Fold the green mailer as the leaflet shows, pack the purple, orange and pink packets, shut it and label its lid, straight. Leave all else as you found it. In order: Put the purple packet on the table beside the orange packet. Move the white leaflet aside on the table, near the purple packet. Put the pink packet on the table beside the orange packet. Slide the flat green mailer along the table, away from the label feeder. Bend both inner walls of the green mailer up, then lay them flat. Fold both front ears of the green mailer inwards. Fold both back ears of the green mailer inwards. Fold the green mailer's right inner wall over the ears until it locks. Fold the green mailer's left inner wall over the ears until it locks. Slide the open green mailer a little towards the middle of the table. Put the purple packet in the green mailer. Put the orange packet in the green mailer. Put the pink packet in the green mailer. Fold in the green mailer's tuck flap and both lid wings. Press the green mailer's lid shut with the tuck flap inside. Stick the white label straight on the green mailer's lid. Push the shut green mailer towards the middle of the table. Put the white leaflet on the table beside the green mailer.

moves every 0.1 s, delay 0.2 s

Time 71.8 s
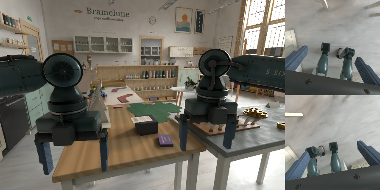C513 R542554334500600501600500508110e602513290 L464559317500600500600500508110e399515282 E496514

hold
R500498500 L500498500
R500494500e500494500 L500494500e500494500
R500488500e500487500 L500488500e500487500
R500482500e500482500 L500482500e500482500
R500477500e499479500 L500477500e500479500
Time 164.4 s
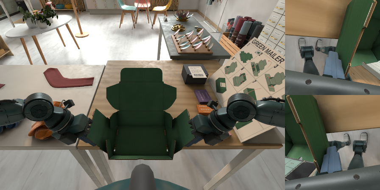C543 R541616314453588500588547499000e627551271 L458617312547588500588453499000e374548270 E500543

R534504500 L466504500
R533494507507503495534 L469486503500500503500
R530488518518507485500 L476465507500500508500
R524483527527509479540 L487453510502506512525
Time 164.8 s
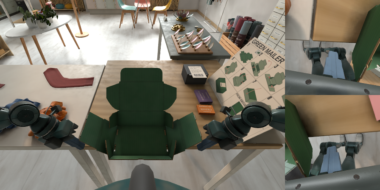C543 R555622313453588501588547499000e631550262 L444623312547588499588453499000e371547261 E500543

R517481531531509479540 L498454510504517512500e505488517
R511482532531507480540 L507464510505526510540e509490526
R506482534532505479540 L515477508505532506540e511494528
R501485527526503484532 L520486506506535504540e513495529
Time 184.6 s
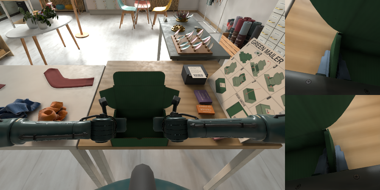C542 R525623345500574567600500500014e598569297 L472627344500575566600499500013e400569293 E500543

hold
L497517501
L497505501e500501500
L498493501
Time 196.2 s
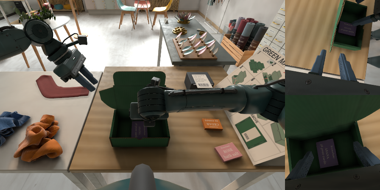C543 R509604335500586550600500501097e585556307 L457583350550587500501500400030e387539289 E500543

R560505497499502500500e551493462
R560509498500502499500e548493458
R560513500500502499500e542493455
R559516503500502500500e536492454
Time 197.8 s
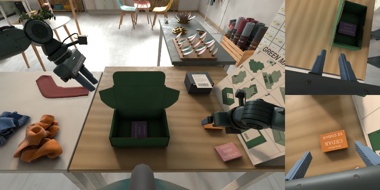C543 R577618338502586550600500495100e630549263 L457582350550587500501500400030e387539289 E500543

R501524513
R500514508
R500504503
hold
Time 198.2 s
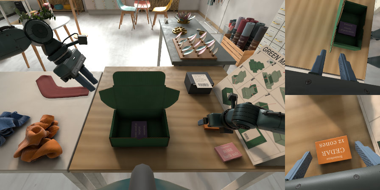C543 R578628344502587550600500495100e628553268 L457582350550587500501500400030e387539289 E500543

R501500500500500500469
hold
hold
hold
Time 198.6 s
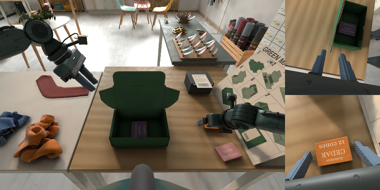C543 R578628345502587550600500495094e627554269 L457582350550587500501500400030e387539289 E500543

hold
hold
hold
hold
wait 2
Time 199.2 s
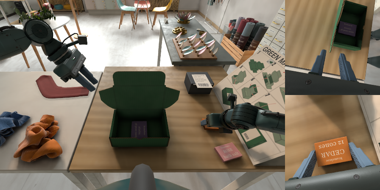C543 R578628344502587550600500495073e627553269 L457582350550587500501500400030e387539289 E500543

R500498500
R500489500
R500479500
R499475500e503488498
R500476500
R500485500
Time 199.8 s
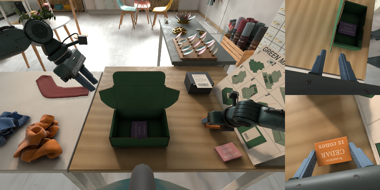C543 R578623344502587550600500495073e628552268 L457582350550587500501500400030e387539289 E500543

hold
hold
hold
R476491497500499500500
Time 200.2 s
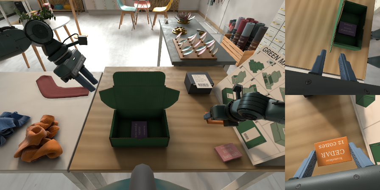C543 R578617344502587550600500495073e629549267 L457583350550587500501500400030e387539289 E500543

R451483494
R442479493500499499500
R443481492500498500500e476503537
R444483490e473502537
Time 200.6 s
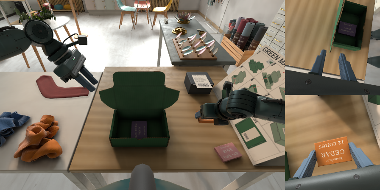C543 R564612343502587550600500496073e626550273 L457583350550587500501500400030e387539289 E500543

R443486487500498500500e467504538
R441490487500497500500e460506538
R441494489e454507537
R441497493500499500500e448508535
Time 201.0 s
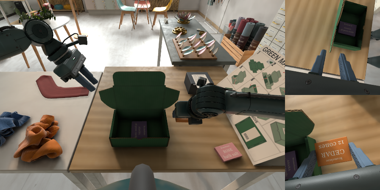C543 R539605338501587550600500499073e613552289 L457583350550587500501500400030e387539289 E500543

R441500497500499500500e445508530
R440503499e443508524
R443510500500499501500e445510517
R461529501e462518506
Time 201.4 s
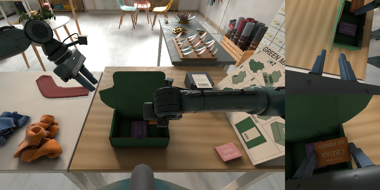C543 R512604335500587550600500500073e591555305 L457583350550587500501500400030e387540289 E500543

R480545501e480523498
R494538500
R500522500
R501513500
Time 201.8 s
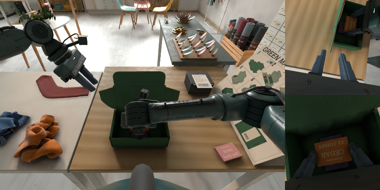C543 R498618335500587550600500500073e573562308 L457583350550587500501500400030e387539289 E500543

R501512500500500500517
R500507500
hold
hold
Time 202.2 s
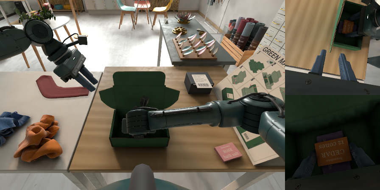C543 R498624336499587550600500501081e573566307 L457583350550587500501500400030e387539289 E500543

R501497500
R501481500
R500464500
R500456501e501477507
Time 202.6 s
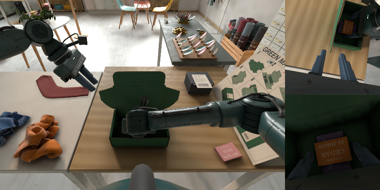C543 R498623335499587550600500501090e573566307 L457583350550587500501500400030e387539289 E500543

R504459501500500500507e505477506
R526475500500499500500e527486497
R550492499500498499512e550491487
R561499499500498500500e561491478
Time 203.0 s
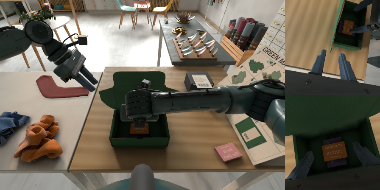C543 R500605335499587550600501501096e574558310 L457583350550587500501500400030e387539289 E500543

R562500497500497500500
R560502496500495500500
R559504494500494500500 L500500500
R558507488500493500500
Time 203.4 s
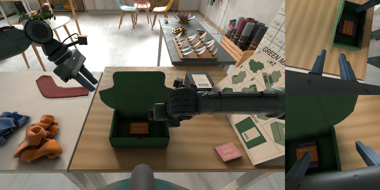C543 R526604335497586550600500506103e599554300 L457583350550587500501500400030e387539289 E500543

R556510482499492500503
R554513475499493499500
R551515469500495499500
R549515466500496500500
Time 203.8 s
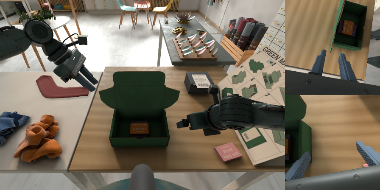C543 R551608328491587549598501517106e623551277 L457583350550587500501500400030e387539289 E500543

R548514466500497500500
R548515466500497500500
R545514468500497500500
R528508481500498500500
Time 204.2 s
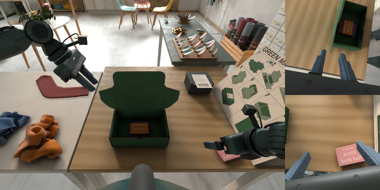C543 R573614314488586549597500524106e635544247 L457583350550587500501500400030e387540289 E500543

R509503494
hold
hold
R500510507
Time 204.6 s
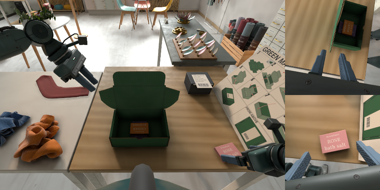C543 R583617306486586549596500527106e636536230 L457583350550587500501500400030e387539289 E500543

R500521513
R498525515
R497523513
R498514507
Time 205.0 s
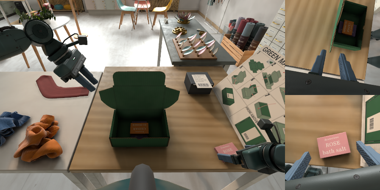C543 R582623310487586548596500526106e636539235 L457583350550587500501500400030e387539289 E500543

hold
hold
R500499500500500500468
hold
hold
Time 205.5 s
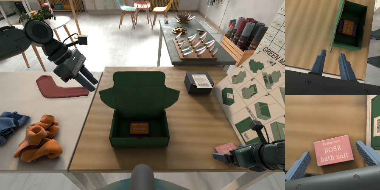C543 R582628313487586549596500526106e636543241 L457583350550587500501500400030e387539289 E500543

hold
hold
hold
hold
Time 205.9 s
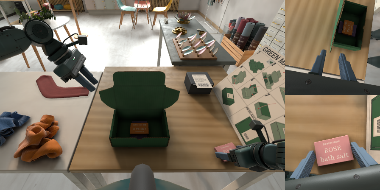C543 R582628313487586548596500526080e636542241 L457583350550587500501500400030e387539289 E500543

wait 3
R500499500
R500490500
R500479500
R500474500
R500476500
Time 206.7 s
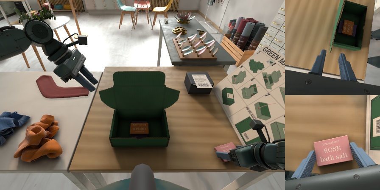C543 R582626313487586548596500526078e636542240 L457583350550587500501500400030e387539289 E500543

R500486500
hold
hold
hold
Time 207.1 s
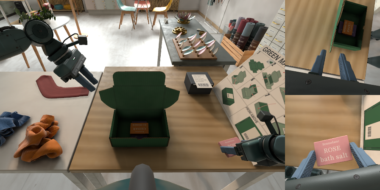C543 R582617313487587548597500526078e636539236 L457583350550587500501500400030e387539289 E500543

R477493513500502500500
R454485526500504500500e494519557
R446483531500505499500e486520571
R446482531500505499500
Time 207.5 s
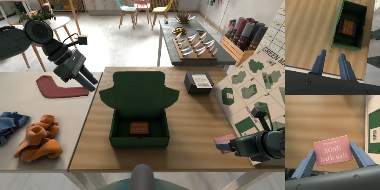C542 R575615317487586549597501524078e636541241 L457582350550587501501500400030e387540289 E500543

R445484527500505500500
R444485525501506501500
R441488519501508501500e453510564
R439490514500508500500
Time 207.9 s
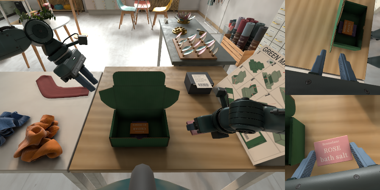C543 R551608329492587549599500516078e626549272 L457583350550587500501500400030e387539289 E500543

R438494508500507500500
R436497504500505500500
R435500502501503500500e435508535
R438505501501502500500e439508525
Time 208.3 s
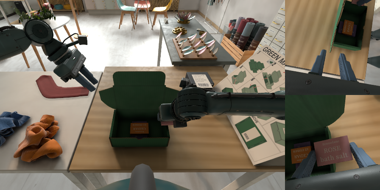C543 R524604335498587550600500504078e604553297 L457583350550587500501500400030e387539289 E500543

R452521500e452514513
R468536500500500501500e467520503
R484532501e484518498
R495520500e495511497
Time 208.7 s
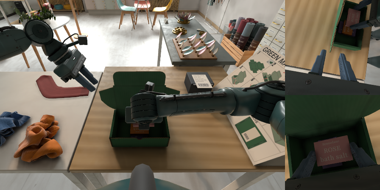C543 R501610335500586550600499501078e577558309 L457583350550587500501500400030e387539289 E500543

R500514499e500506498
R501512499500500500517
R501507500
R500502500
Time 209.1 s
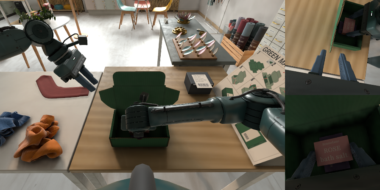C543 R498619336499586550600500501078e573564308 L457583350550587500501500400030e387539289 E500543

hold
R500498500
R500485500
R500470500
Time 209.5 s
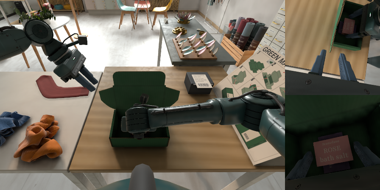C543 R498620335500586550600500501095e573565308 L457583350550587500501500400030e387539289 E500543

R500463500
R503465501498501502492e505481504
R514473501489506510500
R525482500481511518485
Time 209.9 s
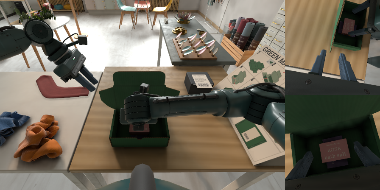C543 R498608335499587550600501501095e573560309 L457583350550587500501500400030e387539289 E500543

R531486500477514522500
R530485500476514523490
R529483500476514523500
R529483501476514523490
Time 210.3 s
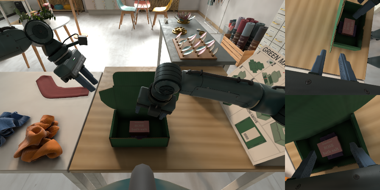C543 R509599335480595525595525481075e589559304 L457583350550587500501500400030e387540289 E500543

R529482501476513523500
R529481501476513524491
R529480502476514523500
R529480503476514523491
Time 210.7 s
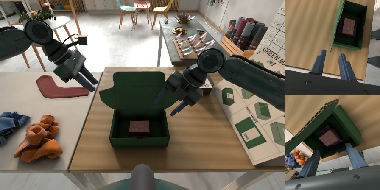C543 R522591336449586499575544450056e606561293 L457583350550587500501500400030e387540289 E500543

R529479503476513523500
R530478503476513523491
R529478505476514523500
R524478507476514523495
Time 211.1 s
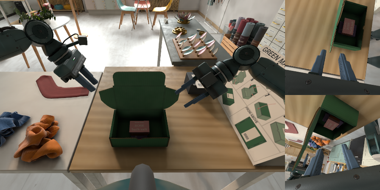C543 R535582337421559486545542421039e615564282 L457583350550587500501500400030e387540289 E500543

R507481513476513523500e500510493
R486485521477513523500e491514503
R464490527479512521500
R454494528482510518500e470529515
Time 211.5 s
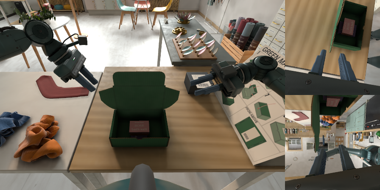C543 R542573342403523489515520403030e618567276 L457583350550587500501500400030e387540289 E500543

R469497518489506510500e477523509
R489499506e491509502
R499500500500501500500e499502499
Re501500499
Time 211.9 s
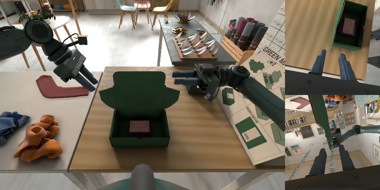C543 R528570351400500499501499400030e608577281 L457583350550587500501500400030e387539289 E500543

hold
R500499500501500500500
hold
R498500500500500500496 L501502500500500500496
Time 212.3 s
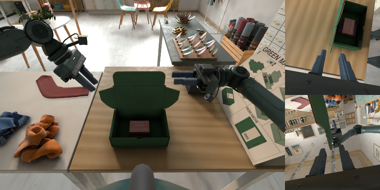C543 R528570351400500499501499400030e608577281 L457583350550587500501500400030e387539289 E500543

R488500500 L506511499
R478500500500500500494 L511521499500500500494
R474500501 L513525499e505506505
R475501501500500500478 L512524498500500500478
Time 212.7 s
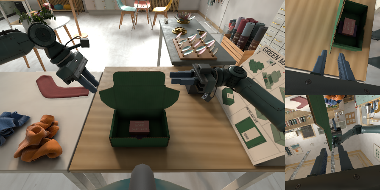C543 R524570351400500499501500400022e607578282 L459586350550587500501500400023e387540289 E500543

R485500500 L508514499
R495500500
hold
hold
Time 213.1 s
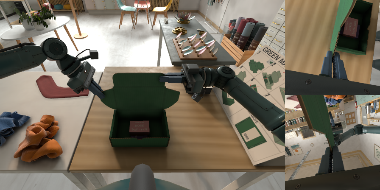C543 R516570352400500499501500400003e603579284 L463594350550587500501500400003e389543291 E500543

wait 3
R500500499503500500500
R500501494517500500500
R500502488532500500500
R500505486539500500500
